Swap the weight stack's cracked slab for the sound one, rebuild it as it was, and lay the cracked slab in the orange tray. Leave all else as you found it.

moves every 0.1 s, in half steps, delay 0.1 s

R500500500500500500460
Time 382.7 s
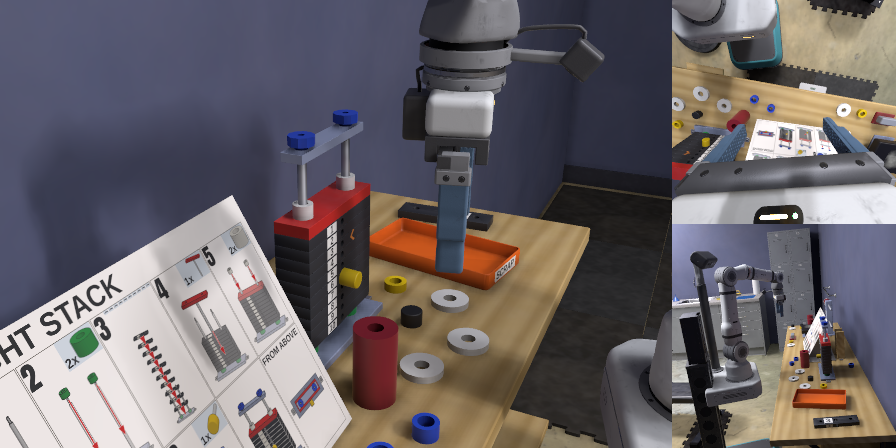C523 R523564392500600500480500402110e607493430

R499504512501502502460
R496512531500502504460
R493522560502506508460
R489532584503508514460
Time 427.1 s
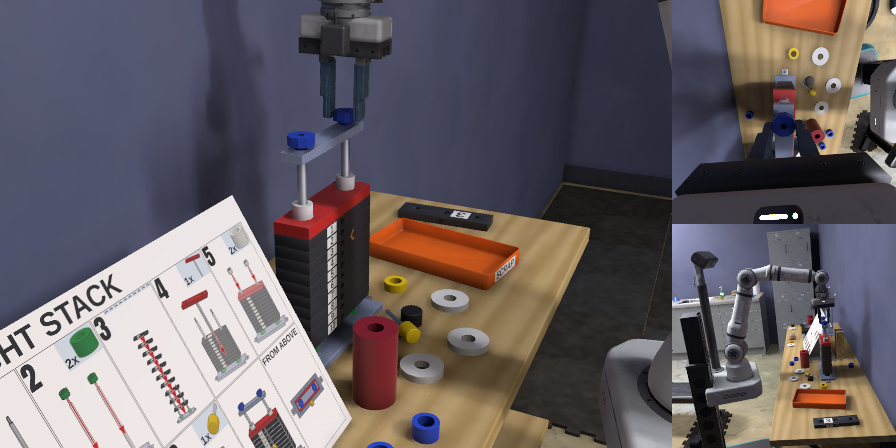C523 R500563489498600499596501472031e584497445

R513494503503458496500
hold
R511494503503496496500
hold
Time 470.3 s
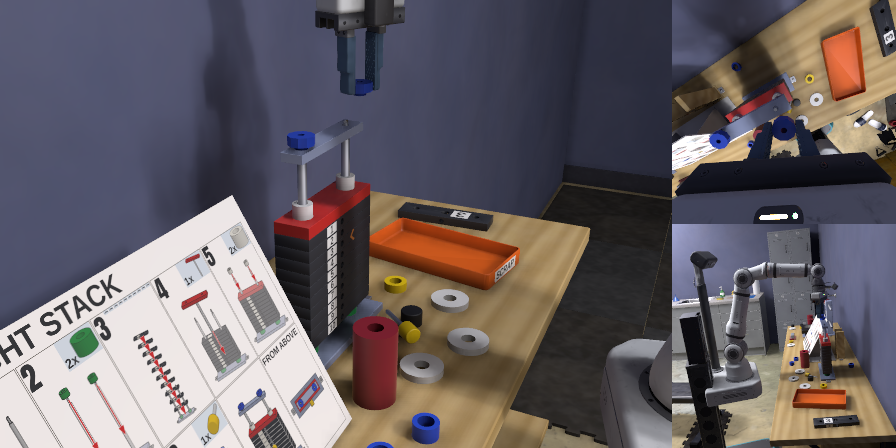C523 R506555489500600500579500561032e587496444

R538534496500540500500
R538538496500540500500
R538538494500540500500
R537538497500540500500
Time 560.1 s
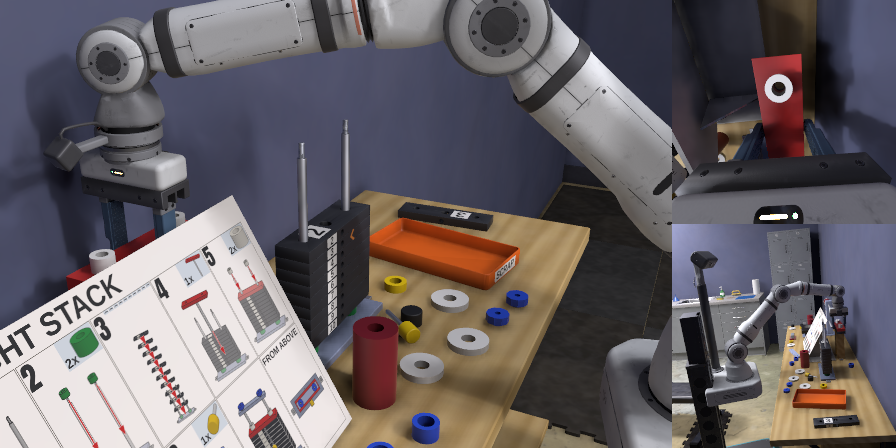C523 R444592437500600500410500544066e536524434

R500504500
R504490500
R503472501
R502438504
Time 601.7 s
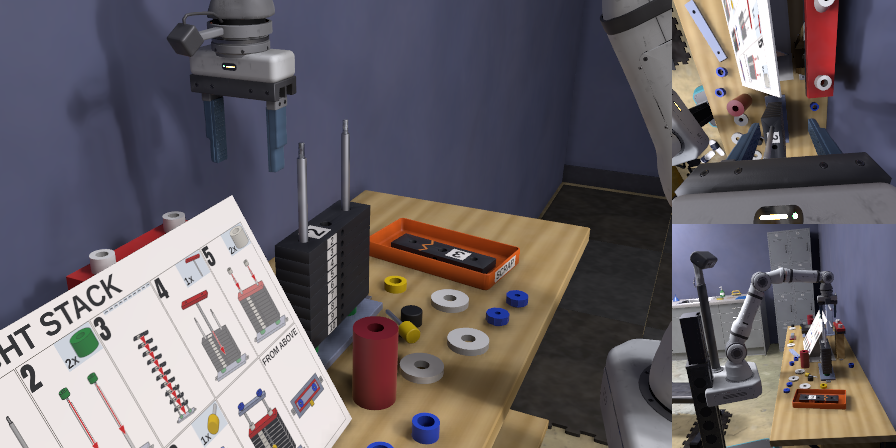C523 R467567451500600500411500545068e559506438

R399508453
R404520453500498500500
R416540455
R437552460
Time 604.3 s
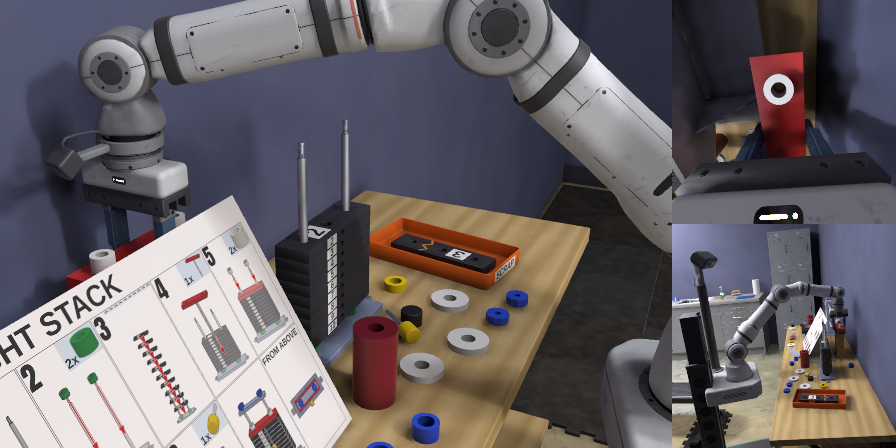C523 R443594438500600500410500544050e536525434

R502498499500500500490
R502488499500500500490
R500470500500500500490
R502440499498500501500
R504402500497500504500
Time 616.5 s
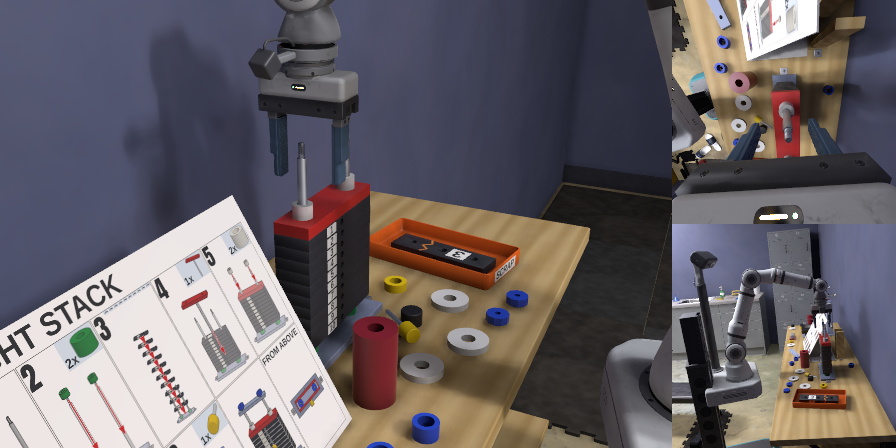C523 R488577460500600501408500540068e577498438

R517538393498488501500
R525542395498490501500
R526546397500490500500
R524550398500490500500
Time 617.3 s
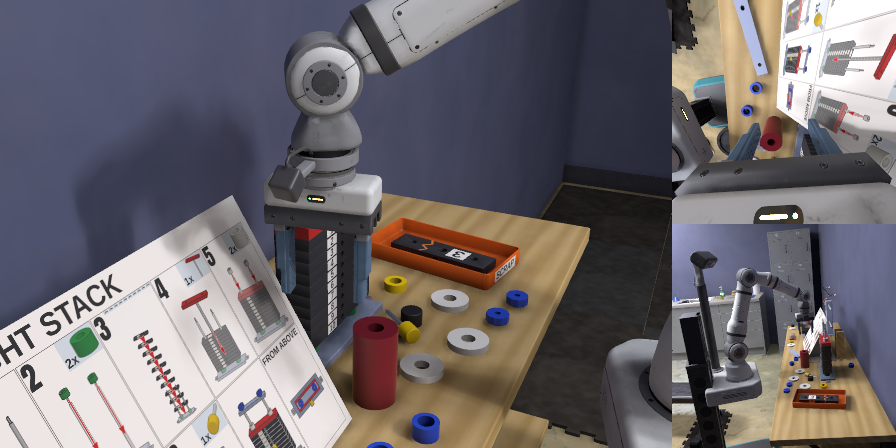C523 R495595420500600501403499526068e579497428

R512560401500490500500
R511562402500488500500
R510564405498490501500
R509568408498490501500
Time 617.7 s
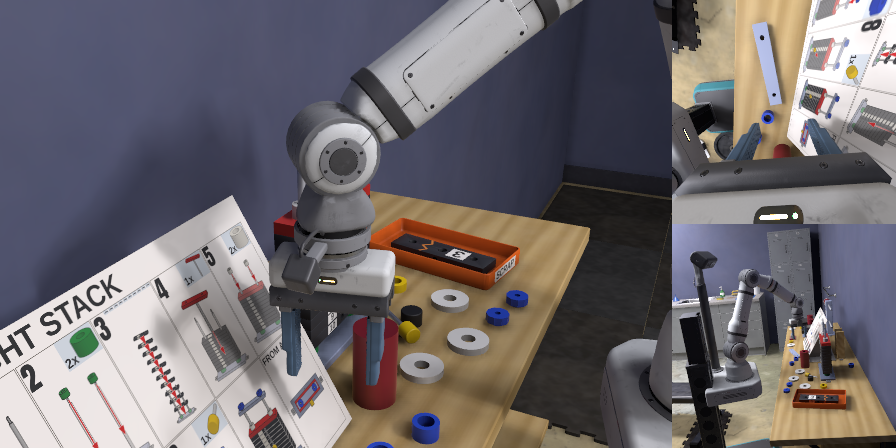C523 R497607401500600501402500519068e573500421

R509574417497490499500
R507576434499492498500
R505566461
R504546482
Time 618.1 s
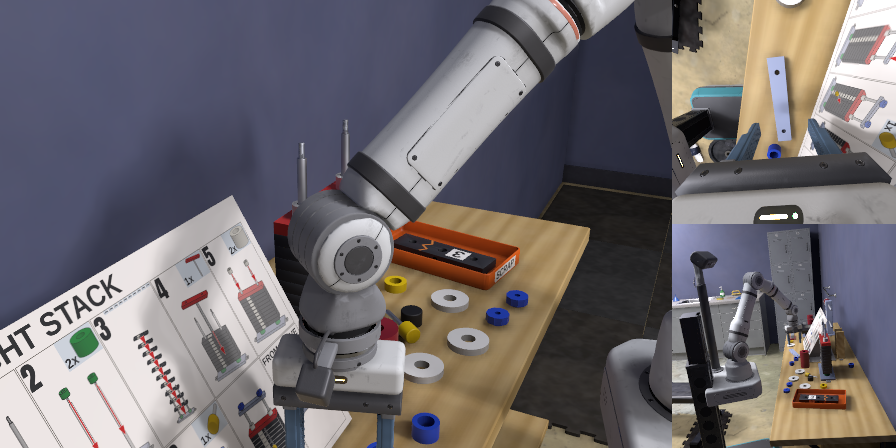C523 R499624383500600501401500512068e563506411

R502522495
hold
R500500500
hold
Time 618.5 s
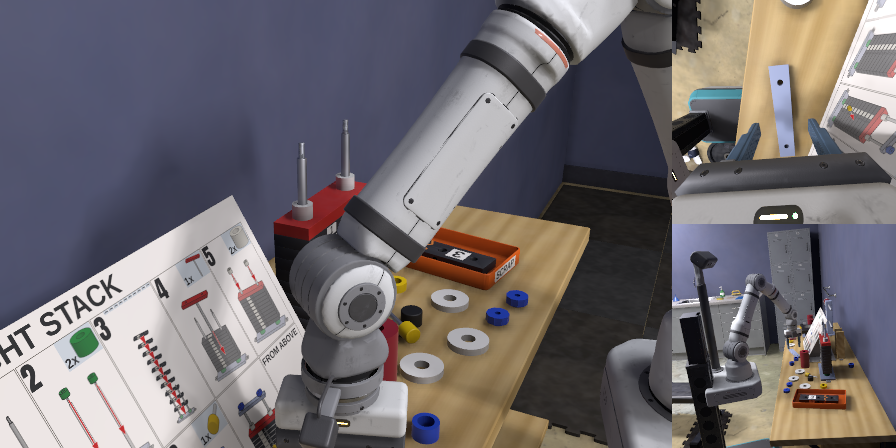C523 R499628382500600500401500512068e562507410

hold
hold
R498500501
R496500502
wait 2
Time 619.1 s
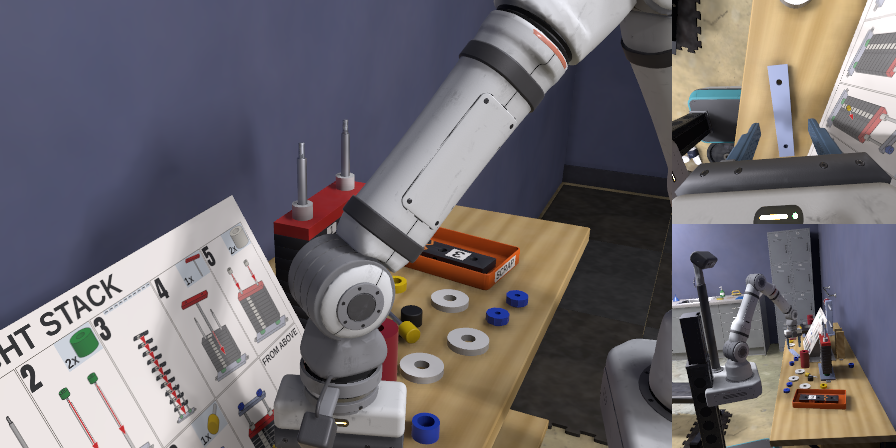C523 R499628382500600500401500512068e562507410

hold
R500512500
R500526500
R501540502
R501542502
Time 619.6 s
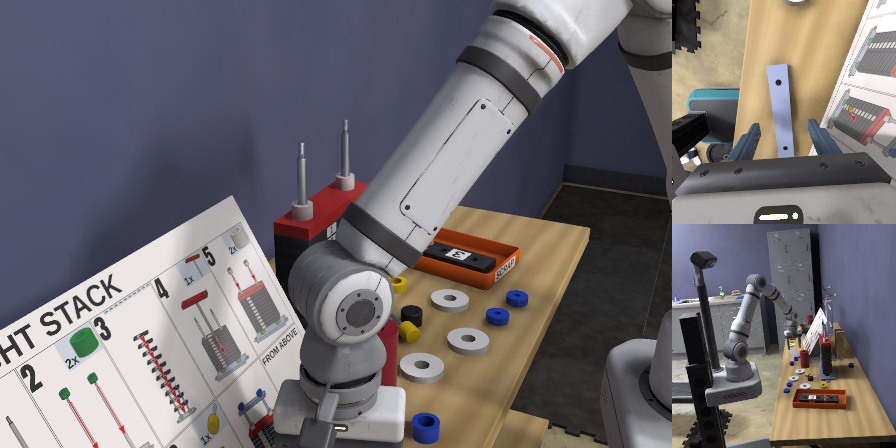C523 R499632382500600500401500512068e559509409

R501536502
R500528500
hold
hold
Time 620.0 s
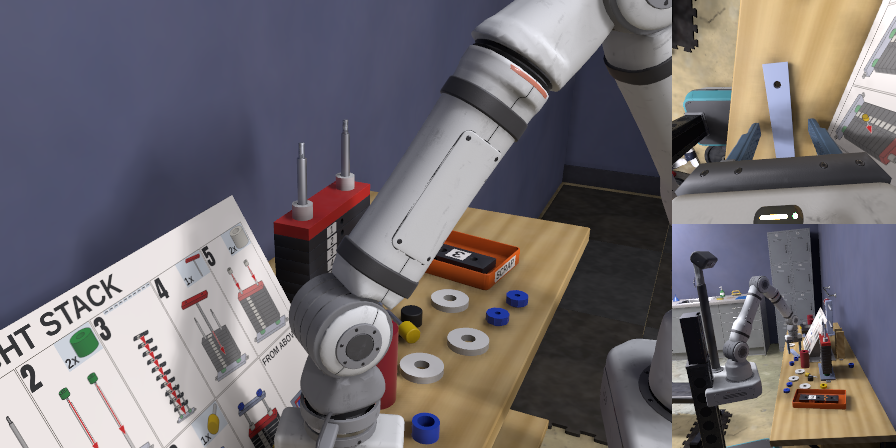C523 R499639382500600500401500512068e556511408

R500500500
hold
hold
hold
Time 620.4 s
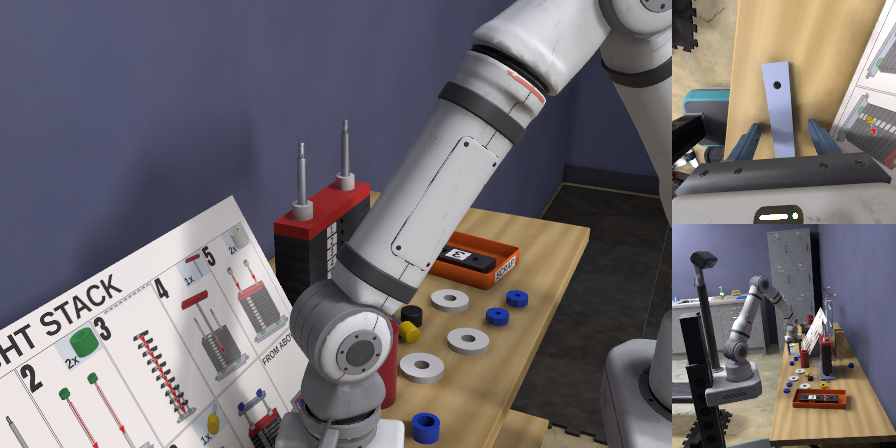C523 R499639382500600500401500512068e556511408

R500498500500500500460
R500498500500500500460
R500498500500500500460
R502500499500500500460
R500500500500500500460
R500500500500500500460
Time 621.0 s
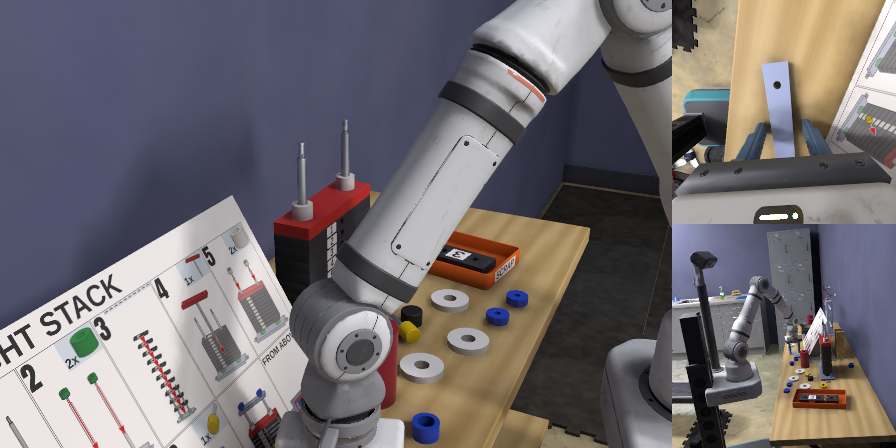C523 R499639382500600500401500512043e556511408

R500500500500500500461
hold
R500498500
R500488500
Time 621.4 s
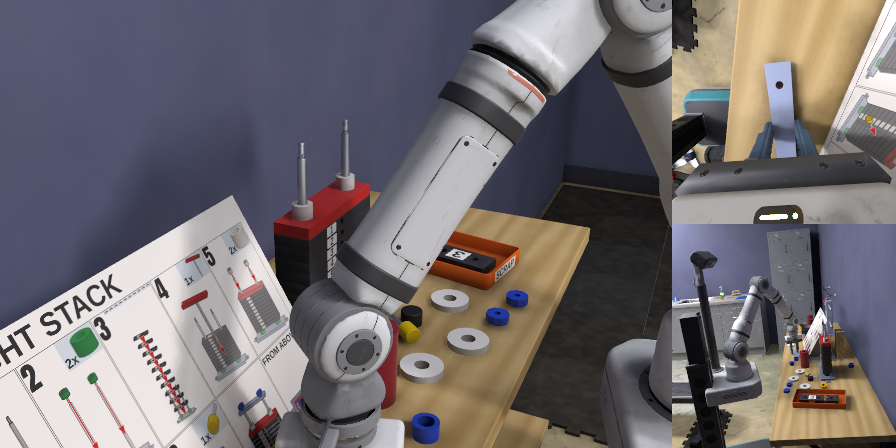C523 R499639382500600500401500512029e556511408

R500474500
R500454500
R501436502
R498414514
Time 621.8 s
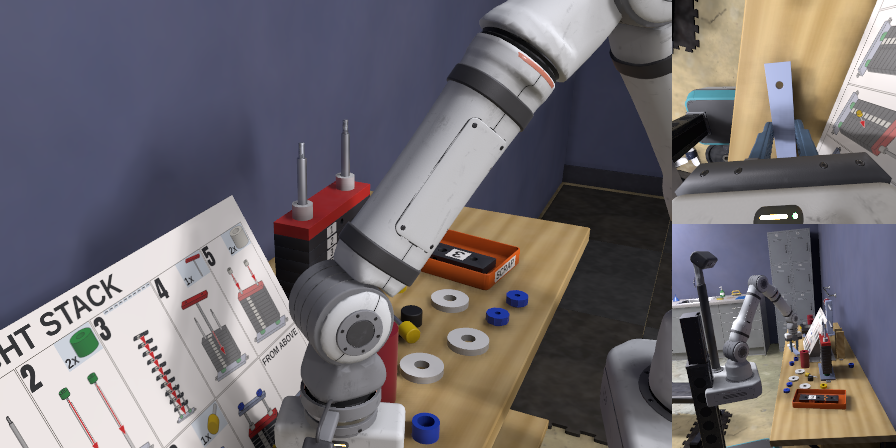C523 R499633382500600500401500512029e558510409

R499402532501504502500
R499404555500506500500
R500412570500508500500
R499420581500508500500
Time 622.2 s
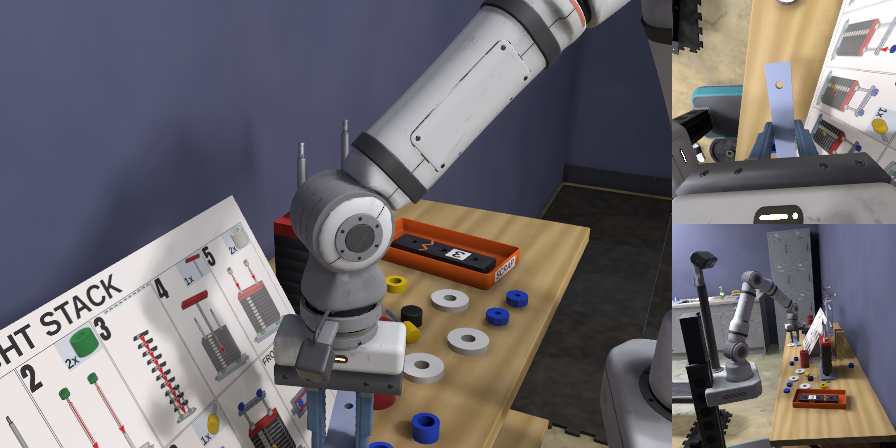C523 R499612392500600500401500515029e571501418

R500422583500510500500
R499426586500510500500
R497426587502510499500
R498428589502510499500
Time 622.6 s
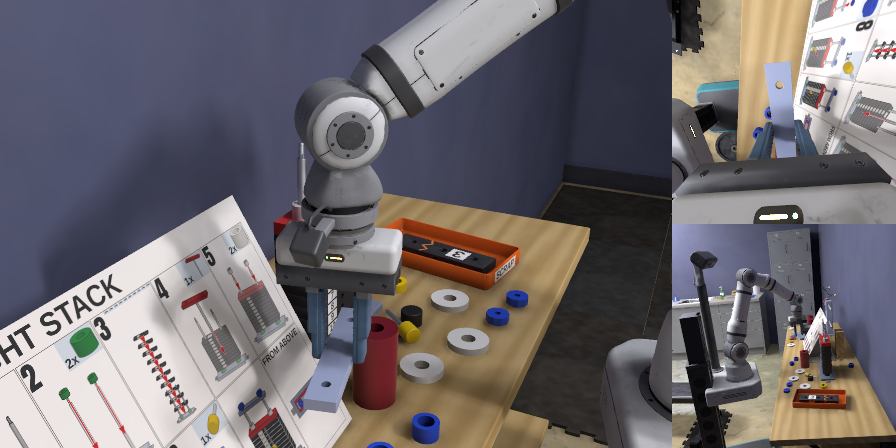C523 R498597409500600499402500522029e580497425

R499426586500510500500
R500428588500510500500
R498428589502508499500
R498428589502508499500
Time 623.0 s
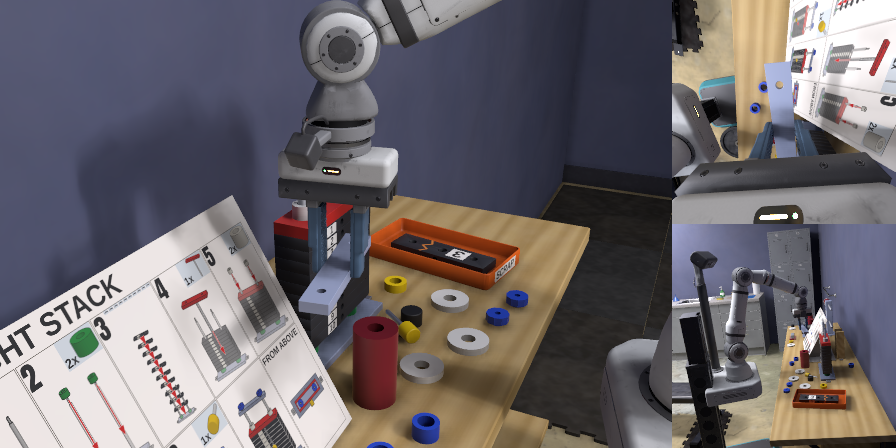C523 R498583426500600499404500528029e587495430

R497428587500510500500
R498428589501510502500
R496430589503510501500
R495434592502510499500
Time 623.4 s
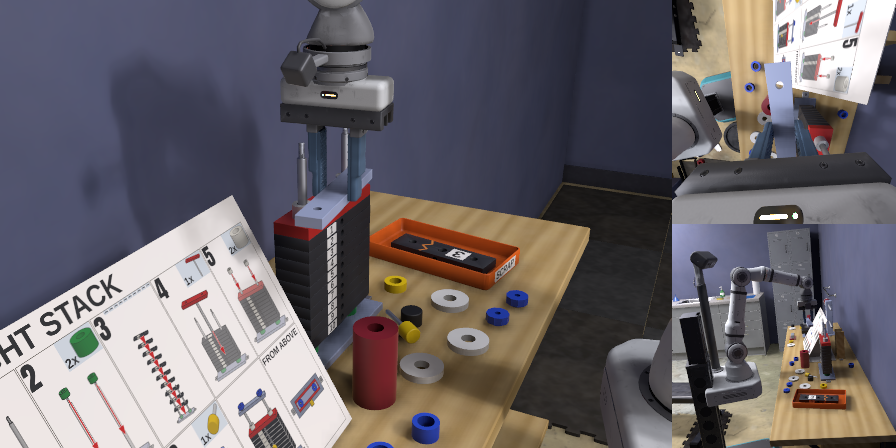C523 R498569444499600500406499535029e589495434

R494438593500510500500
R489444598500510500500
R488452599502510499500
R487472597502510499500
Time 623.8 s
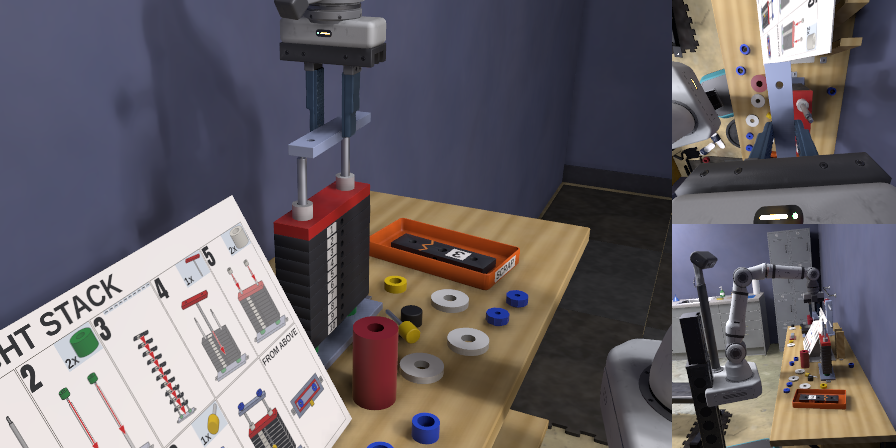C523 R496557463500600500409500541029e586496438

R487494588500508500500
R490516559500506500500
R493528530
R497524508
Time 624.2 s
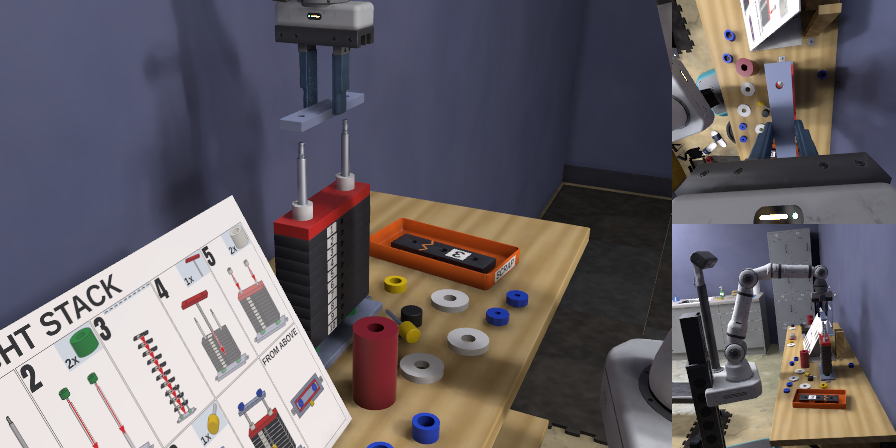C523 R494558476500600499411500545029e581497442

hold
hold
hold
hold
R502506499
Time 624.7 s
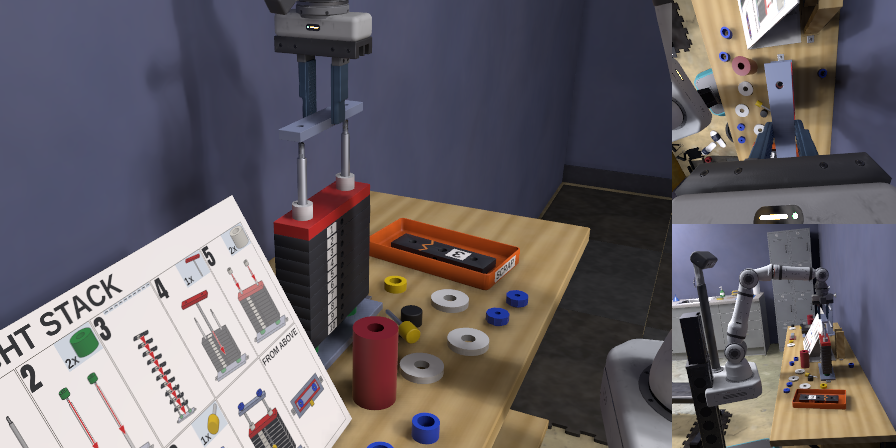C523 R494561476500600500411500545029e580498443

R503514501
R500518500
R500518500
R500518500
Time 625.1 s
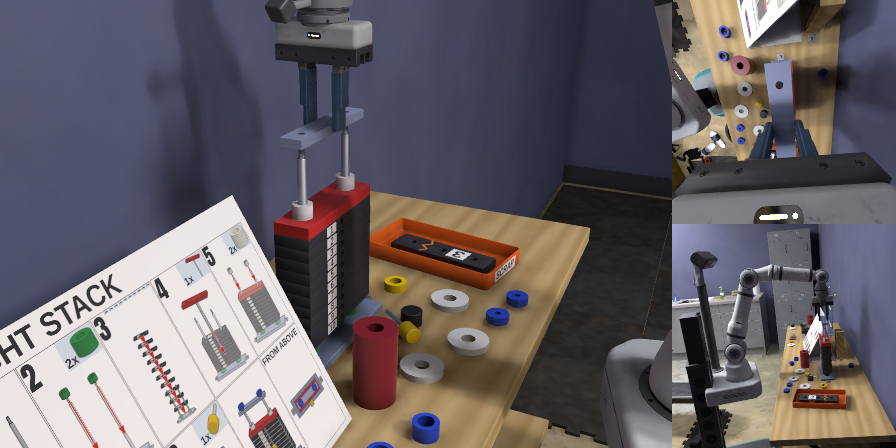C523 R494564477500600500411500545029e580498443

R502520499
R500520500
R500516500
R500508500
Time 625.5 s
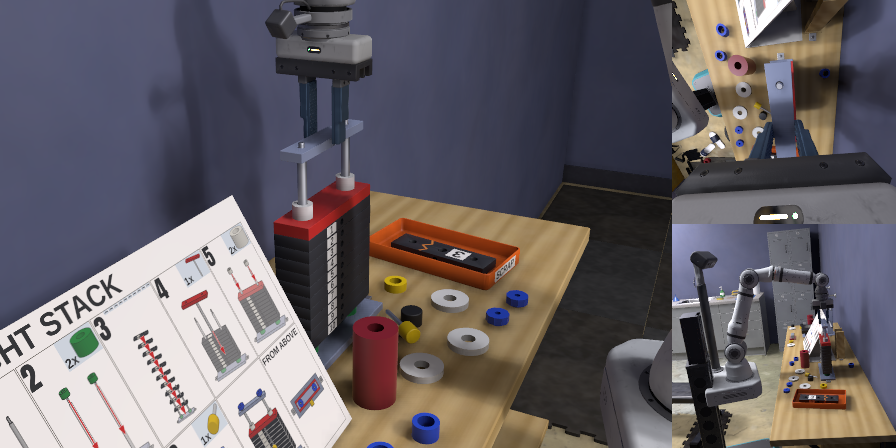C523 R494568477500600500411500545029e580498443

hold
hold
R500498500500500500500
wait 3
R500500500500500500521
hold
hold
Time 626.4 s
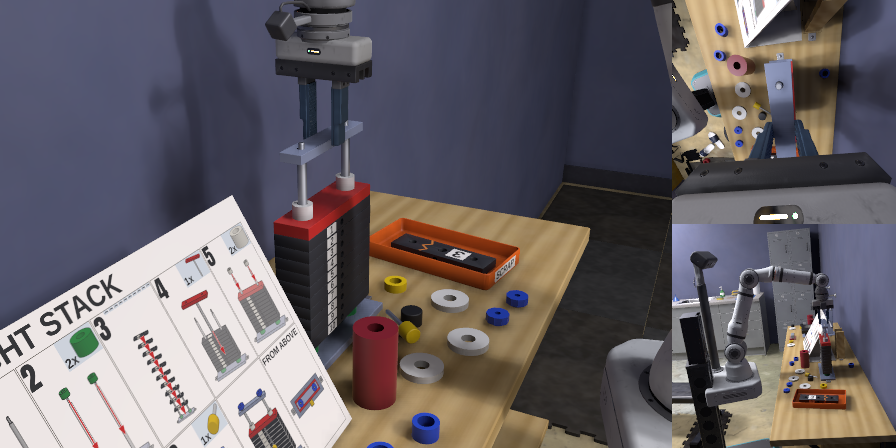C523 R494568477500600500411500545031e580498443

hold
hold
hold
hold
R502486499
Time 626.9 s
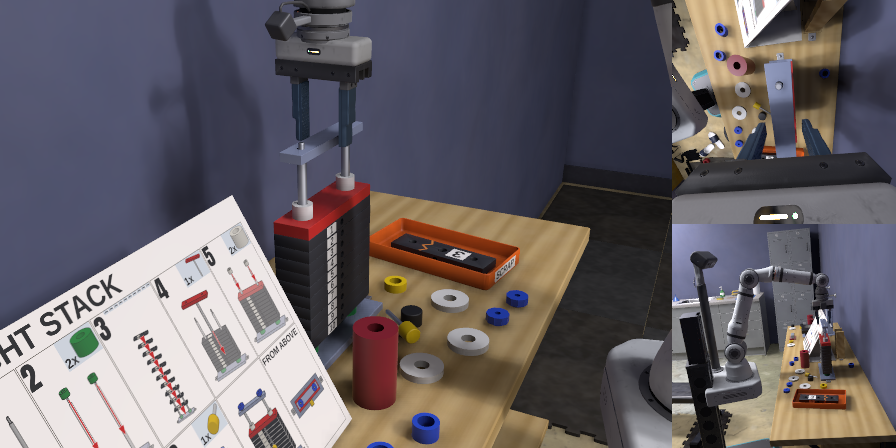C523 R494568477500600500411500545050e580498443

R502468499
R505444502500498500500
R511426503500494500500
R530440505500486500500
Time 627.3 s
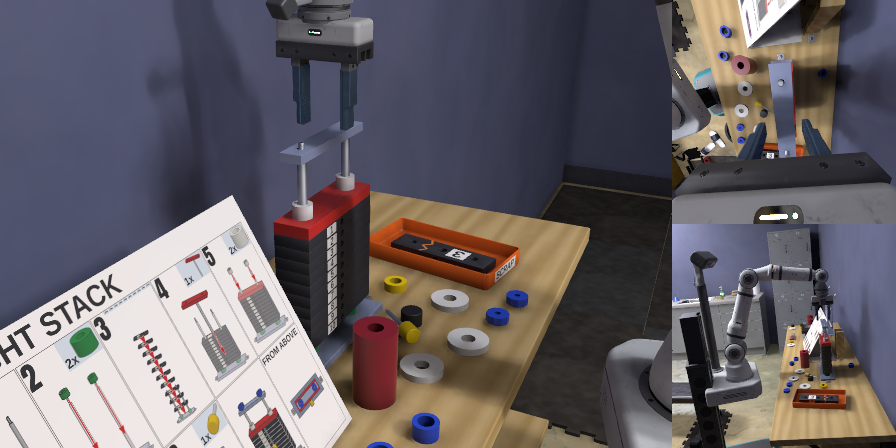C523 R495558477500600500410500544050e581497443

R554476508500476500500
R574516514500468500500
R584538515500464500500
R585552517500462500500
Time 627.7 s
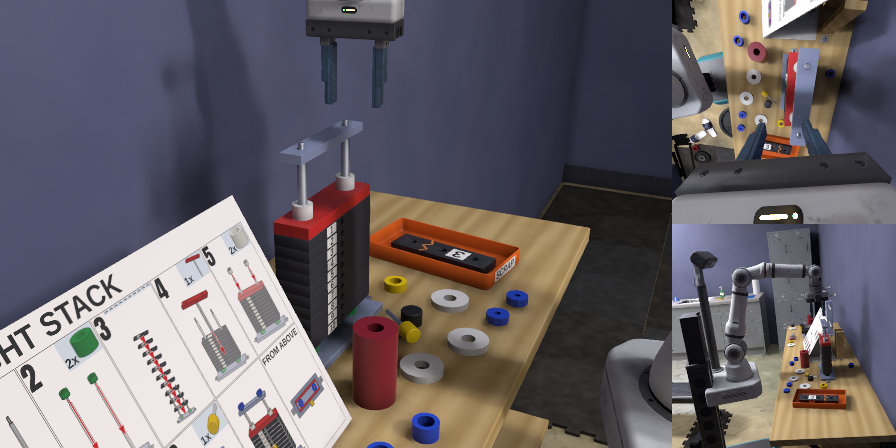C523 R508558479499600500403499525050e592494440

R583560518499460498500
R579566523501460497500
R575572524502460499500
R571574524500462500500
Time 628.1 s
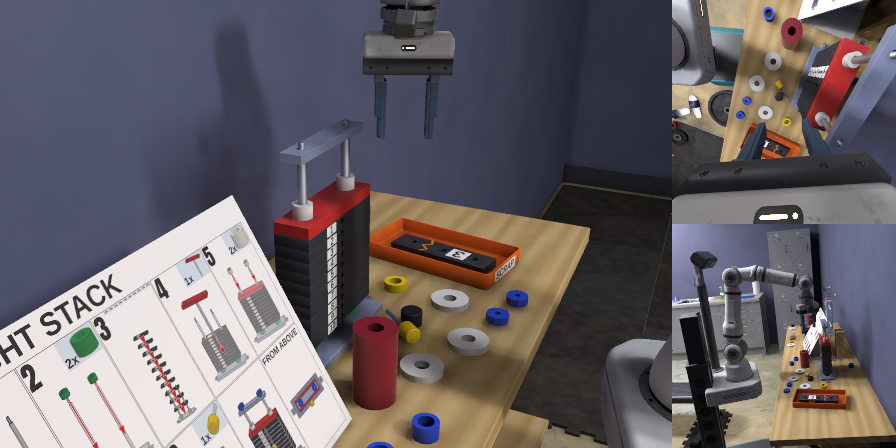C523 R523571483499600500400499498050e601493436

R569574525500462500500
R570576527502460499500
R570576527502460499500
R570574527499460498500
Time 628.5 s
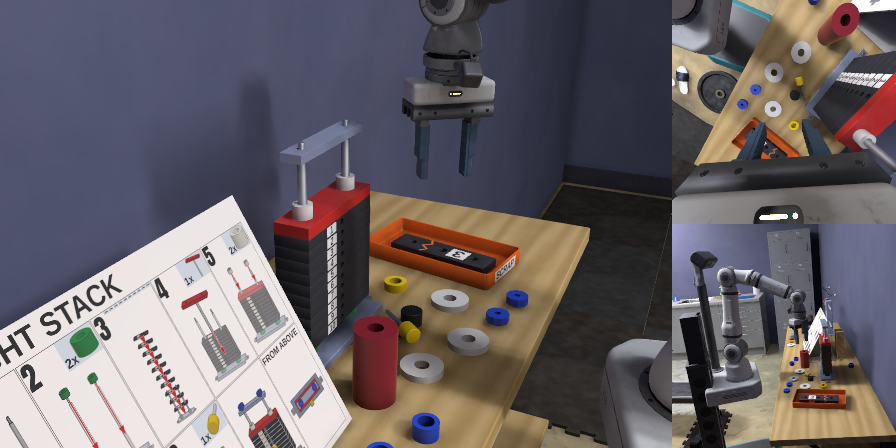C523 R538587489499600500404499471050e605493435

R567574526499460498500
R569576525502460499500
R569578525502460499500
R570580527502460499500
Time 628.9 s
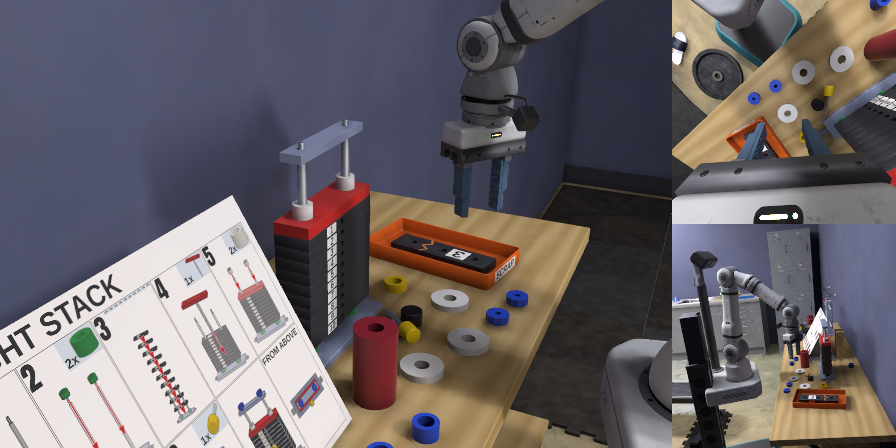C523 R551602494499600500416499446050e604493437

R567582526500462500500
R564586524500464500500
R555592519500468500500
R537584515502478499500
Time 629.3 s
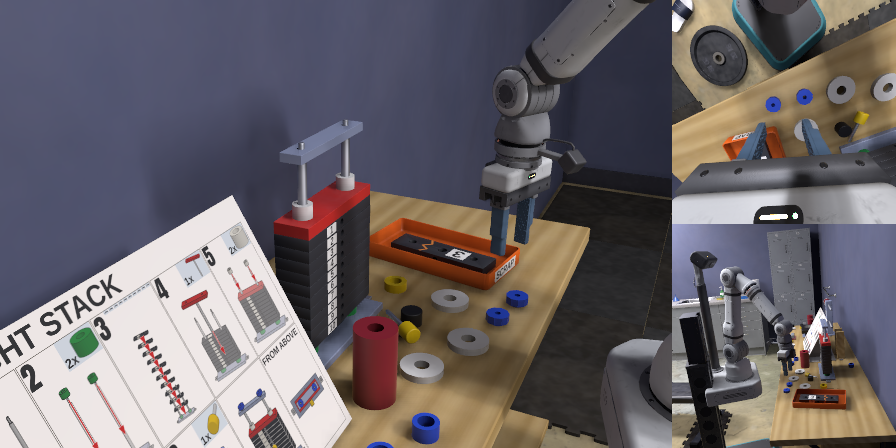C523 R564619499499600499432499427050e600494445

R520566508502488499500
R508538503
hold
hold
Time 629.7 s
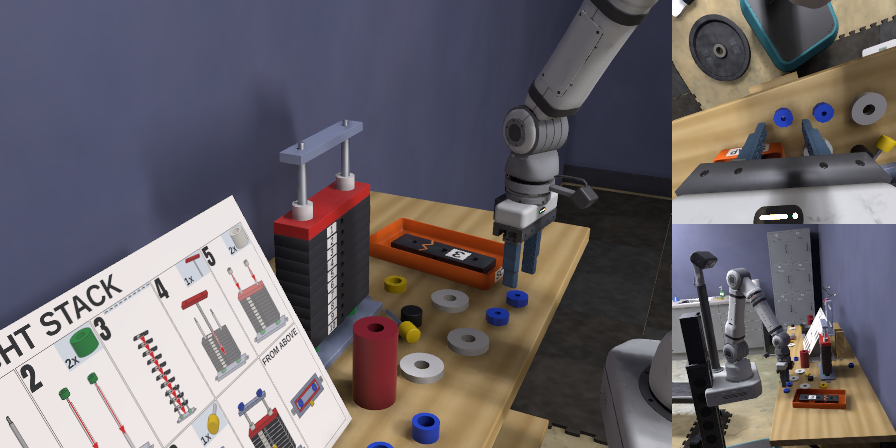C523 R566629500499600500436500423050e596496452

hold
hold
R498512501
R498526501
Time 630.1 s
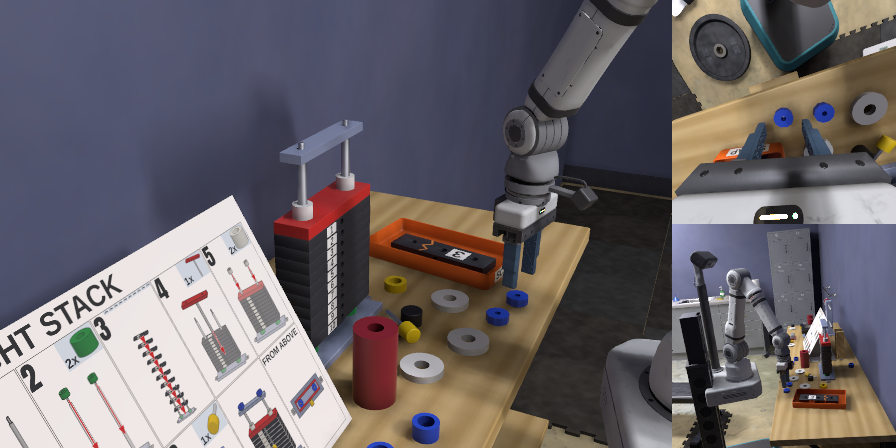C523 R566629500499600500436500423050e596496453

R497540499
R497542499
R499538498
R500528500
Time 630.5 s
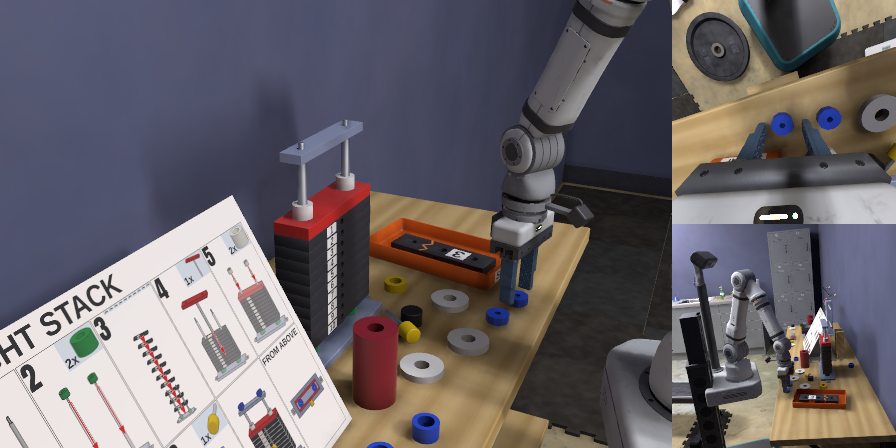C523 R566637500500600500436500423050e591499460

R500514500
R500504500
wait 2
R501500502500500500460
R501500502500500500460
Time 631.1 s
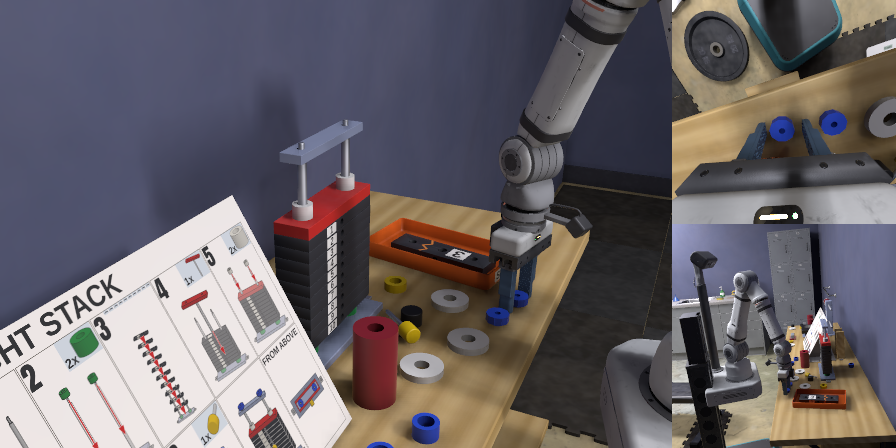C523 R566639500500600500436500423050e590499462

R500500500500500500460
R500500500500500500460
R500500500500500500463
hold
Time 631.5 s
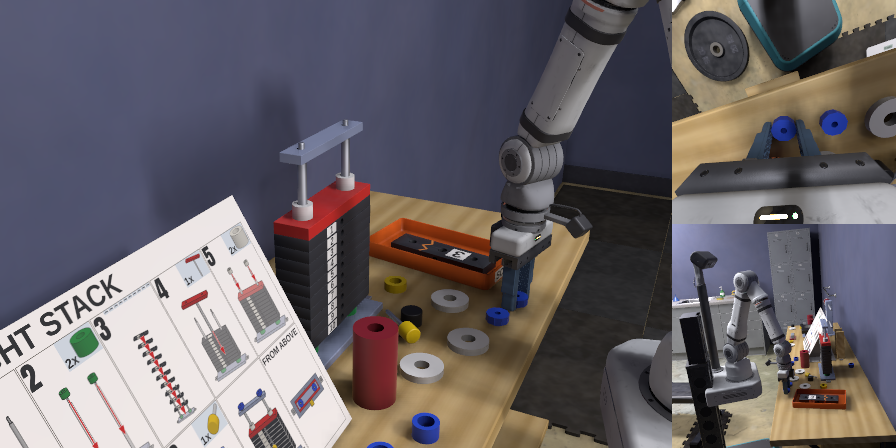C523 R566639500500600500436500423032e590499462

R500492500
R500482500
R500464500
R500448500
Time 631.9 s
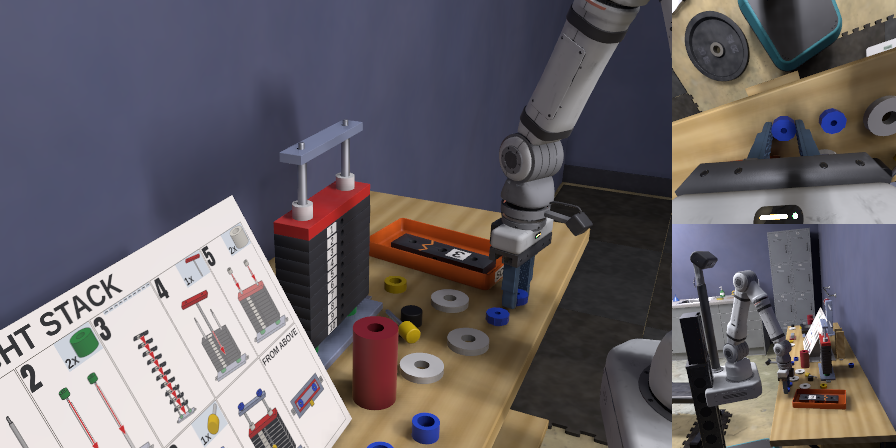C523 R566637500500600500436500423032e592498459

R494426496500496500500
R481408489499490498500
R463402481499482498500
R447408471500476500500
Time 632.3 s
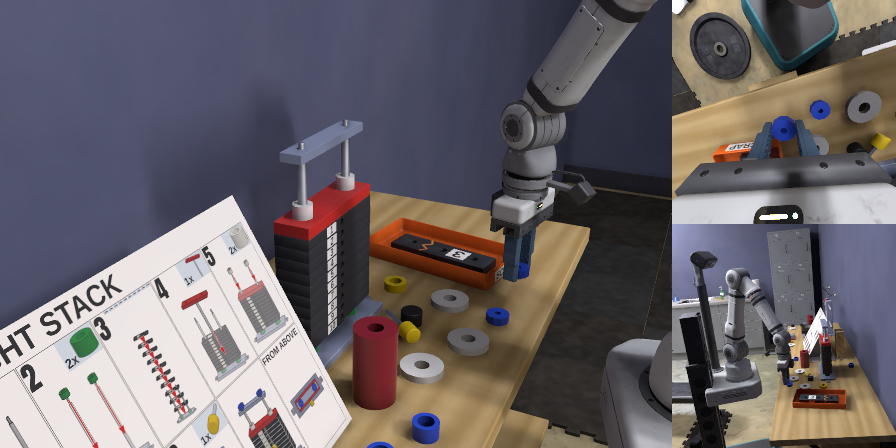C523 R564621499500600500439500421032e600494445

R433416467500468500500
R426422461498464501500
R424424460498464501500
R422426461498464501500
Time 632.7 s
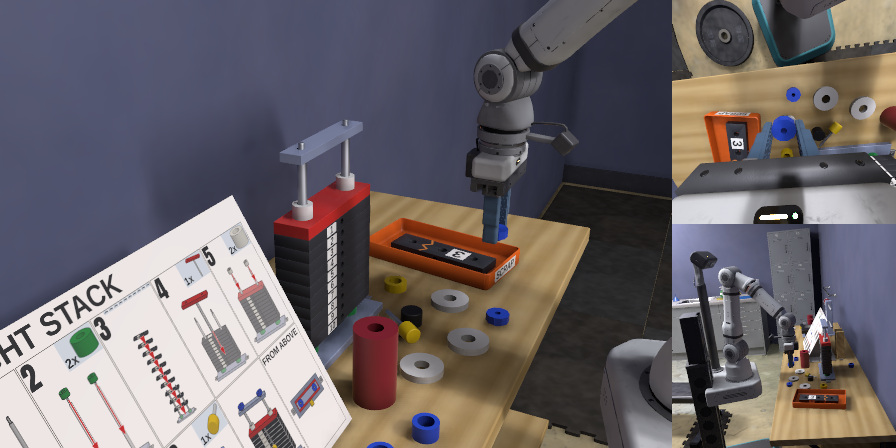C523 R550605492500600500458500409032e604493436

R421426460500462500500
R421428460500462500500
R423428459498462501500
R423428459498462501500
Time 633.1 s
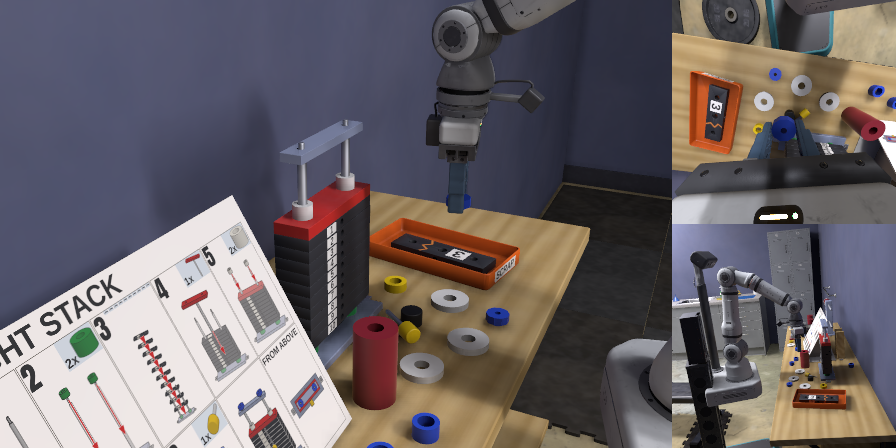C523 R537592485500600501480501402032e605493435

R421428460498462501500
R421428460500464500500
R421428460500464500500
R419430461500462500500
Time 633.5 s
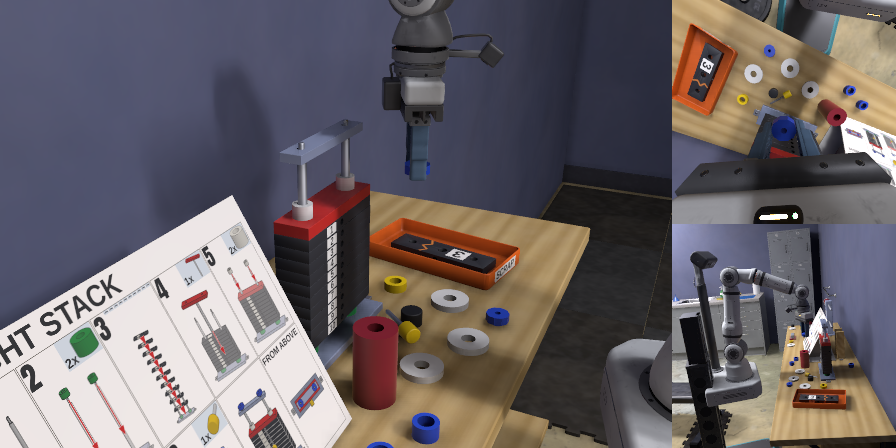C523 R519575475500600500508500400032e599493436

R417432461498462501500
R416434462498462501500
R414438463498462501500
R409444463500462500500
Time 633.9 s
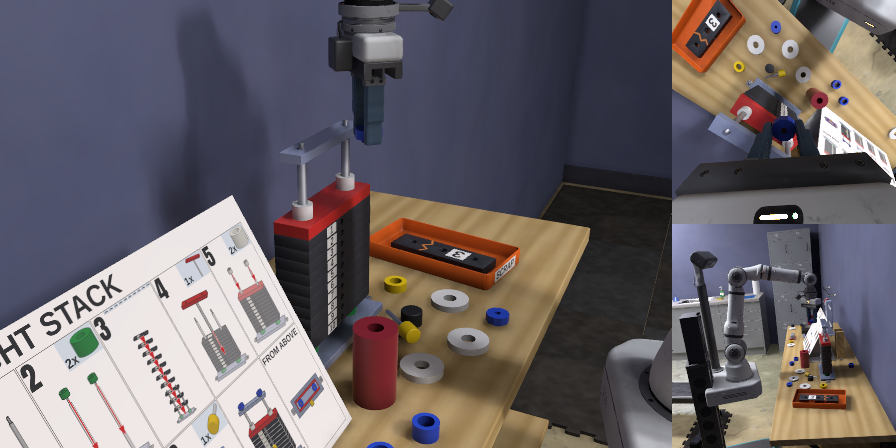C523 R503561467500600500535500406032e589495438

R409460468500464500500
R417480470500468500500
R437504478499476503500
R464524487499484503500
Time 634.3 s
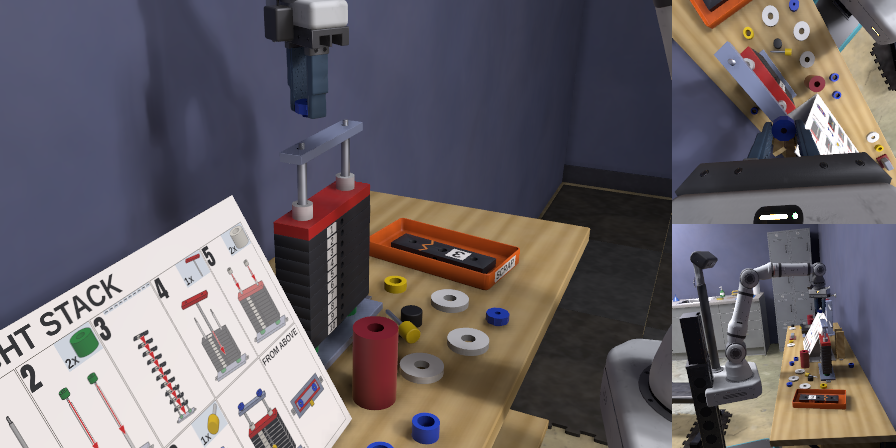C523 R486554461501600500556500417032e575499439

R486530494
hold
hold
R501498502
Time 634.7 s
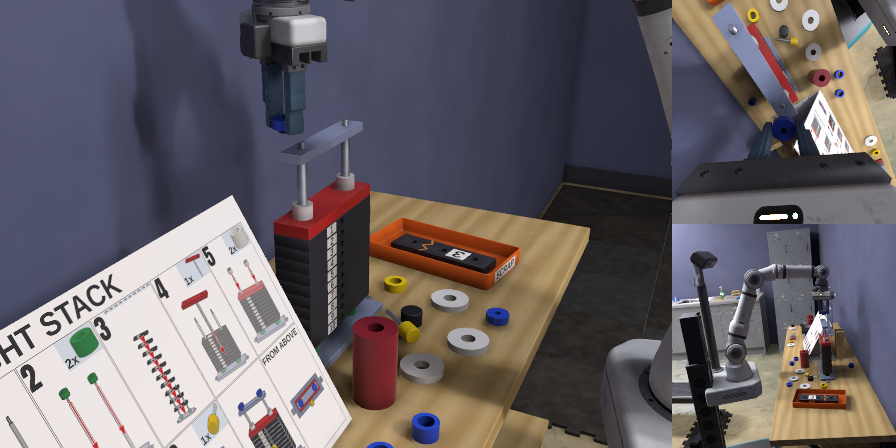C523 R483559460500600500560500420032e574500439

hold
R501500502
R512504510
R523508518
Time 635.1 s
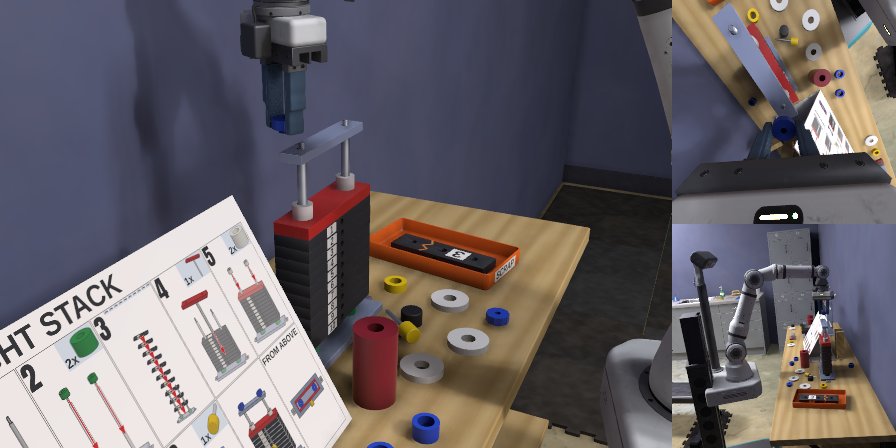C523 R483559460500600500560500420032e574499440

R524516517
R516520510
R507522505
R502518504
